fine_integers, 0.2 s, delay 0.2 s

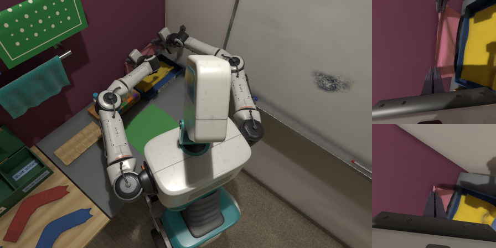R 815 -169 894, 77 26 -58, -47 -37 -80, 2. L 731 10 893, 80 20 -56, -42 -47 -77, 2. Base. Camera -209 239 1799, 44 -30 -85, -46 -89 8
81514,-16853,89433,-19993,11478,-7893,228,73128,952,89332,-20708,10790,-9235,209,0,0,0

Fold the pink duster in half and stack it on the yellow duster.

80586,-17413,86652,-20167,11835,-7651,0,72145,618,86518,-20953,11041,-9060,193,2,4,-2
